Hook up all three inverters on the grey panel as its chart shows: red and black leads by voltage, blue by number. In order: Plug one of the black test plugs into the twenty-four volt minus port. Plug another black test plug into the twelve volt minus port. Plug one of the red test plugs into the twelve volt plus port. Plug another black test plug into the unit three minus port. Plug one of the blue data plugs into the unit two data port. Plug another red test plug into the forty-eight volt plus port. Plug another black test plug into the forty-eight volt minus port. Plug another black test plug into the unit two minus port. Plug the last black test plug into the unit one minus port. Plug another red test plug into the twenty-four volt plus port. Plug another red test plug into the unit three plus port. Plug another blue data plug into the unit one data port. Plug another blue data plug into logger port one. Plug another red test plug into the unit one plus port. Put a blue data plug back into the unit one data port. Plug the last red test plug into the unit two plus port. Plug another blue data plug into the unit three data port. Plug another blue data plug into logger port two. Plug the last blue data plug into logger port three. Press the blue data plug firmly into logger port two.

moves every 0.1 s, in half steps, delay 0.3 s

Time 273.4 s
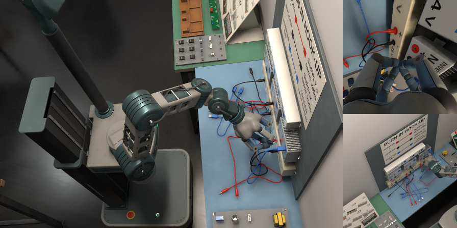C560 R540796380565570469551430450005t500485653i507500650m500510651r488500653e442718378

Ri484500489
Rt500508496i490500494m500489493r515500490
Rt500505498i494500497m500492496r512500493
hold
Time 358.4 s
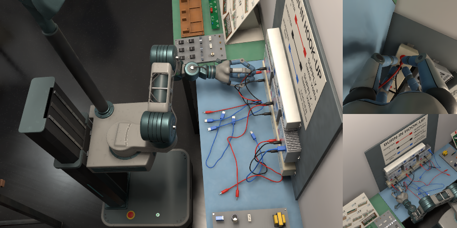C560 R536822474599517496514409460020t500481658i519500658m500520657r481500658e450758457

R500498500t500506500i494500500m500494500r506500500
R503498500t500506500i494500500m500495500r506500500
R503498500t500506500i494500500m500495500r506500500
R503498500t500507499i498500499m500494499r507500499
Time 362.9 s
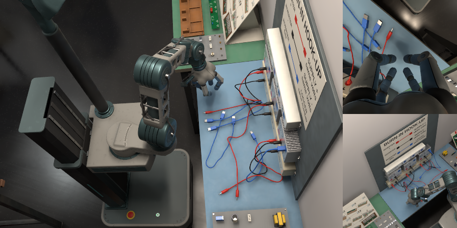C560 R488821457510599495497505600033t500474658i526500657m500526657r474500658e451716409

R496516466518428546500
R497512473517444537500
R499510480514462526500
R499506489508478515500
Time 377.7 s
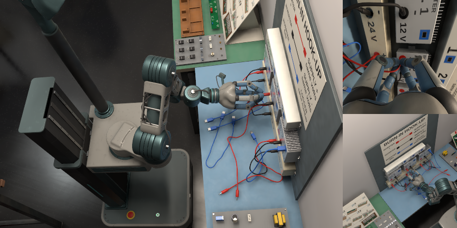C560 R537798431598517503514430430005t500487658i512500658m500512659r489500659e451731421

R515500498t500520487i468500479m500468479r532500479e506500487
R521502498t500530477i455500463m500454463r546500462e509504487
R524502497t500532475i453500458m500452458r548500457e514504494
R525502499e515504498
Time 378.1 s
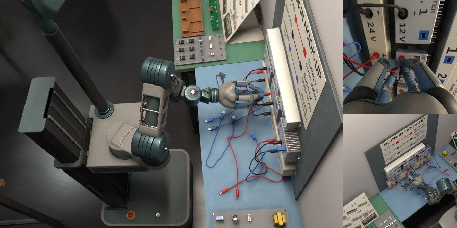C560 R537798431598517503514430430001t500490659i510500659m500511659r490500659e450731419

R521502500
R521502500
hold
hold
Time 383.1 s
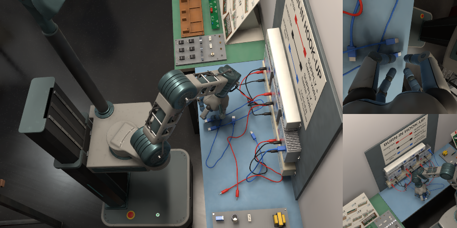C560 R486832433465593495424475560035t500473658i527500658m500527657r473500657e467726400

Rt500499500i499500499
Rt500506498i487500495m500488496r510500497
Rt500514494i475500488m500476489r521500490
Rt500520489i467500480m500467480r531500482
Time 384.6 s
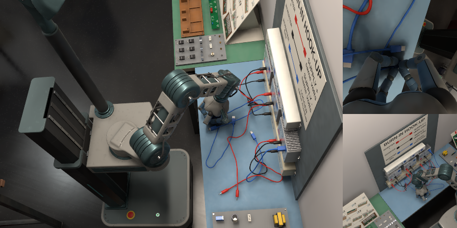C560 R486838430465593491418475552009t500481654i509500649m500509649r481500654e469729402

R500478500
R500466500t500518490i482500488m500483488r529500480
R500464500t500514492i487500492m500488492r524500485
R500470500
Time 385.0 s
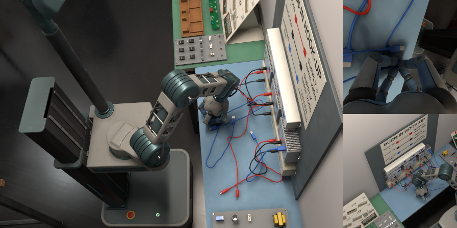C560 R486836430465593491418475552008t500481654i509500649m500509649r481500654e468728401

R501482501
hold
R500500500
hold
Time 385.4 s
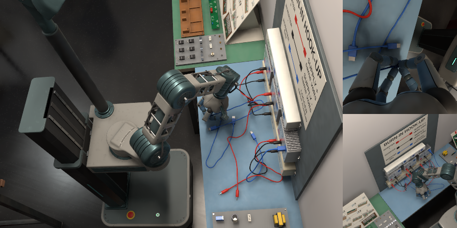C560 R486830430466593491418475552009t500481654i509500649m500509649r481500654e466725399

hold
R504494504500512497500
R508484510500528494500
R514472518501550490500
R520464526501570487500
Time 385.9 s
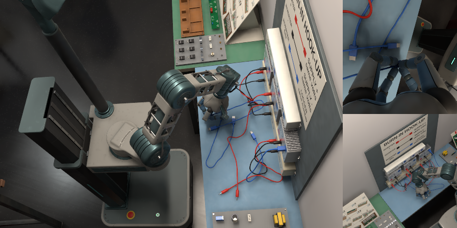C560 R486830431466594492420476554009t500481654i509500649m500509649r481500654e466725399

R525458529502584489500t500516491i484500490m500485490r526500483
R528454531507590493500t500519489i481500486m500482486r530500479
R533450532510594498500t500522487i477500483m500478483r534500475
R535450530511594502500t500523486i476500481m500477482r535500474
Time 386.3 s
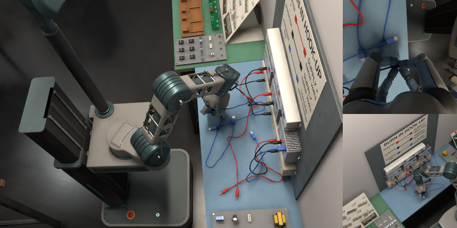C560 R490823436473596506451481585009t500481654i509500649m500509649r481500654e462721394

R537450528515594508500
R537450528516592512500
R539450525515590511500
R542454522512588508500
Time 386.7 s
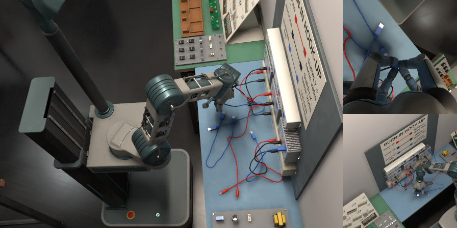C560 R498813443485595528515474595008t500481654i509500649m500509649r481500654e457717389

R543458518503586500500e461490489
R546460515497586492500
R549460512494586483500
R550462510495586476500
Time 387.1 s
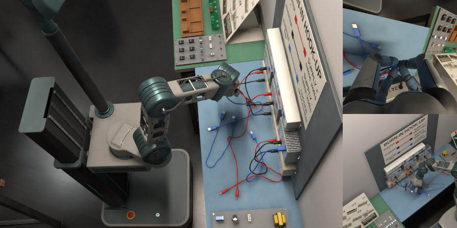C560 R505804447500592540564469570008t500481654i509500649m500509649r481500654e453715387

R549462509499584472500
R547460508506582467500
R547460505512580463500
R547462505519578461500
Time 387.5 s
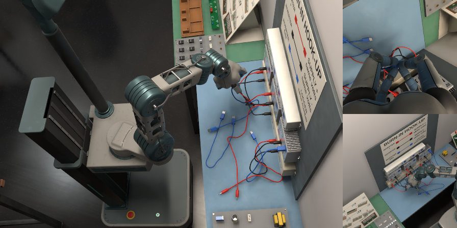C560 R518795450537590525590459515008t500481654i509500649m500509649r481500654e443713388

R545466504526572459500
R544472502531564458500
R544482499531550463500
R541492500530536473500
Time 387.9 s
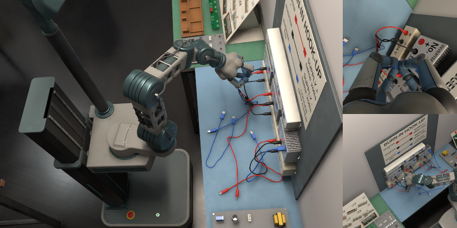C560 R528787450564576509574441468008t500481654i509500649m500509649r481500654e443713394

R535500497525524482500
R523502499515514489500
R511502499507506495500
Rt500520488i479500484m500479484r533499476
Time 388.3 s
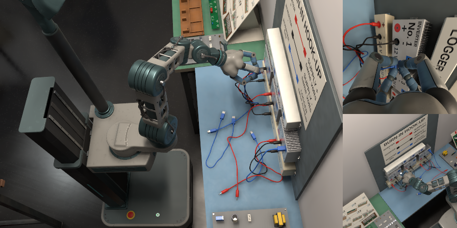C560 R538784450581558500542440432008t500481654i509500649m500509649r481500654e446714405

Rt500515492i485500490m500486491r526499483
Rt500514493i487500492m500488492r524499485
Rr525499485
hold
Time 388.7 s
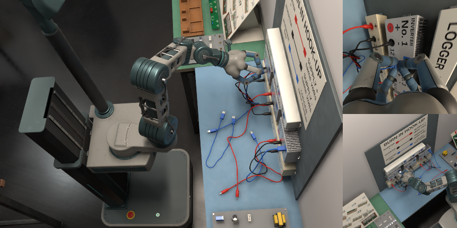C560 R539784450583556500539442429009t500481654i509500649m500509649r481500654e447714406

hold
hold
R503492500501500523500
R506484500502500545500
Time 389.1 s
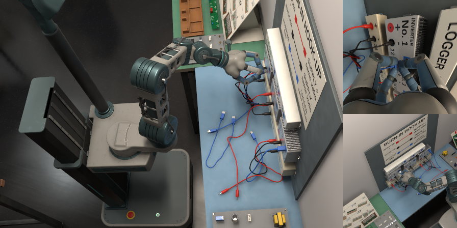C560 R539784450583556500539442429010t500480654i509500650m500509650r481500654e447714406

R511480499502500551500t500516491i484500489m500485490r527499483
R516484501502498542500t500519489i481500486m500481487r531499479
R514490502501498525500t500522487i477500483m500478483r534499475
R511496499t500523486i476500481m500476481r536499473
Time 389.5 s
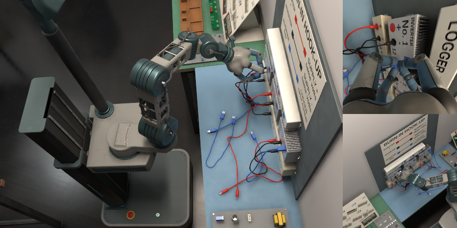C560 R540782450567574500552453428010t500480654i509500650m500509650r481500654e448714404

R507496498503500503500t500521488i478500484m500479484r533499476
R506494497506500500500t500515492i485500490m500486490r526499483
R503492494511500499500t500514493i487500492m500488492r524499485
R503492494514500499500t500516492i485500490m500486490r526499483
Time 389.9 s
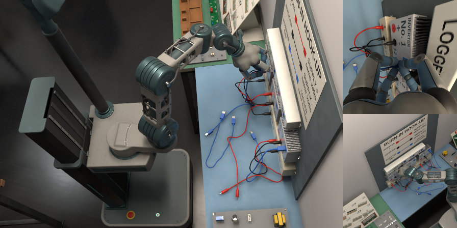C560 R542781450558582501558460428009t500481654i509500649m500509649r481500654e451715406

R501494499503500497500t500519489i481500486m500482486r530499479
R501496501488500492500t500522486i477500482m500478483r534499475
R502498507478502488500t500523485i476500480m500476481r535499473
R502498504480502487500i476500481r535499474
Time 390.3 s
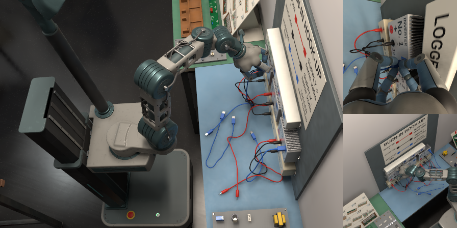C560 R542780449558581506557464426010t500480655i509500650m500509650r481500654e450714403

R501498501494500483500t500522486r535499473
R503498497510500480500
R504498496513500480500
R503498497506500481500
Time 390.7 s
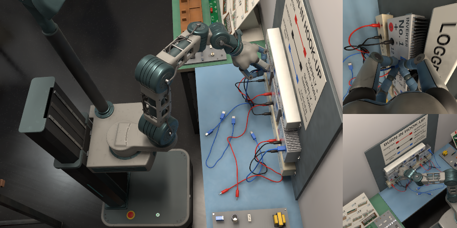C560 R543780450565576497554452431008t500481654i508500649m500509649r481500654e450714407

hold
hold
R506498500
hold
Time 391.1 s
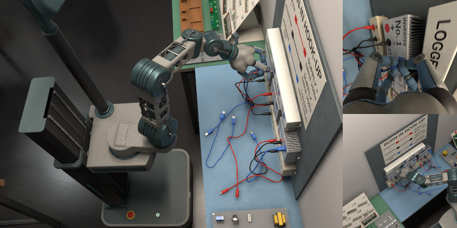C560 R543780450573569501548450428009t500481654i508500649m500509649r481500654e448714404

hold
R504500498500502494500
R503502500499502489500
R504504501499502486500
R506502500501500484500
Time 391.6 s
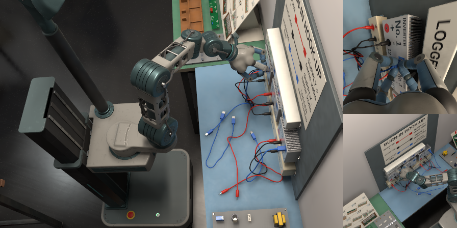C560 R543780450573568501548450428009t500481654i508500649m500509649r481500654e448714404

R503502500499500483500t500522487r535499473
R504500498499502480500r535499473
R504500498500502479500r535499473
R504498498500500479500r535499473
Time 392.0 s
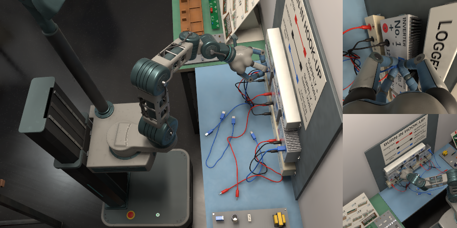C560 R543781450578563500544446428008t500481654i508500649m500509649r481500654e448714405

Rr535499473
Rr535499473
Rr535499473
Rr535499473
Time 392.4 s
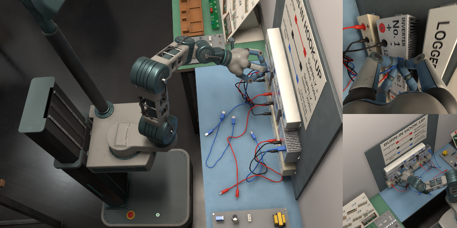C560 R543781450586551500536440428009t500481654i508500649m500509649r481500654e447714407

Rr535499473
R507498498499502489500r535499473
R507498498500502476500r535499473
R507500498500502467500r535499473
R507502498500500465500r535499473
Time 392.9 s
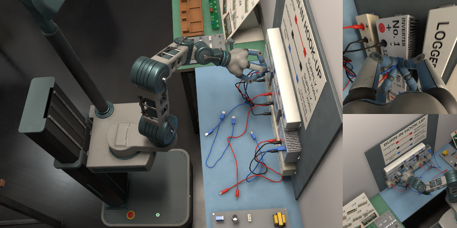C560 R543781450586550500535440428009t500481654i508500649m500509649r481500654e448714408

R513500498500500470500r535498473
R515498498r535498474
R518500498r535498474
R515500498r534498474
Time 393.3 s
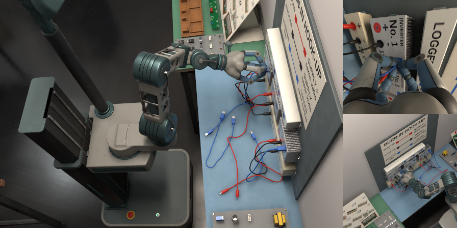C560 R543781450595532500522434428009t500481654i508500649m500509649r482500654e449716416

Rr534498474
R515500498t500523486
hold
hold
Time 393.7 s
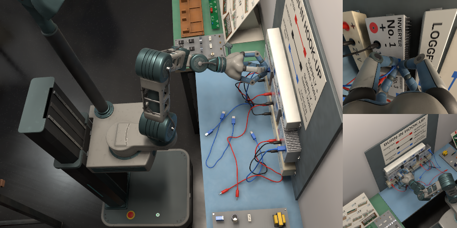C560 R544780450596529500520433428009t500481654i508500649m500509649r482500653e450717418

R510500498t500512494i487500492m500488492r519500489
R506500497t500499500i501500500m500501500r499500500
R503500497t500498500i502500500m500502500r498500500
R500502497t500497500i504500500m500503500r497500500
R499502499t500498500r498500500
R496500499t500501500i500500499m500500499r500500499
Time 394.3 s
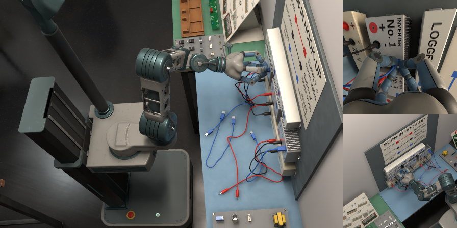C560 R544780450596528500519433428014t500478654i511500650m500511650r480500654e450716417

R483492498499500499500t500501500
R472484498
R469486499496500502500t500501499i499500500r500500501
R469492499492498503500t500501500i502500501m500503501r500500501
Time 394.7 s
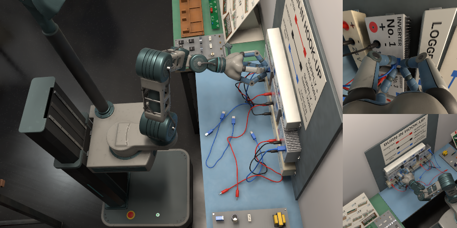C560 R543780449596528500519433428017t500476655i513500650m500512650r478500653e449716417

R457494499483496506500t500498502i509500505m500509505r497500503
R440492497478494510500t500493503i514500507m500514507r493500503e480498463
R428496496465490514500t500495503i513500507m500513507r494500503e479496451
R425502491454486521500e479496451
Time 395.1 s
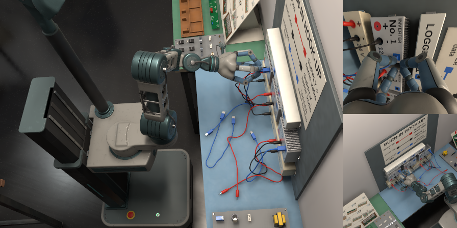C560 R535777449596530499521429433019t500477655i515500651m500515651r478500654e445714413

R430514493442480525500e484496455
R440526489433474531500i502500500
R453538484427464536500
R460546482423456540500
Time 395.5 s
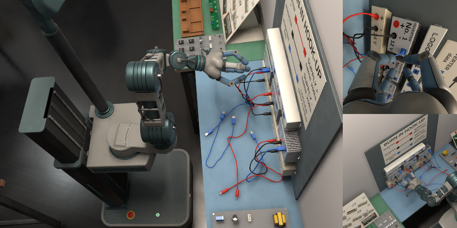C560 R520778448591541498537416461036t500472658i527500658m500527658r472500657e441714404

R461550478421450542500
R461552478426446543500
R459552476430442544500
R456550474435438544500
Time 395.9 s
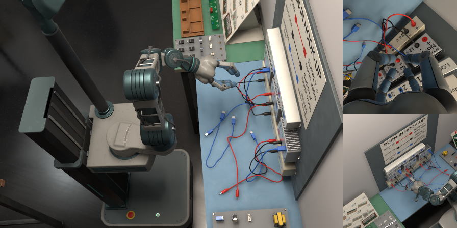C560 R510788444578562495562424522037t500472658i528500657m500528658r472500657e441713396

R458548472440434545500
R459548474444430546500
R462546473448426548500
R465544473454424547500
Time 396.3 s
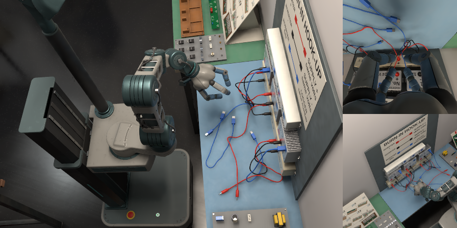C560 R501799439558581491556468576037t500472658i528500657m500528658r472500657e440713391

R468540473460422550500
R469538475465420550500
R472536474473416551500
R475536474477416552500
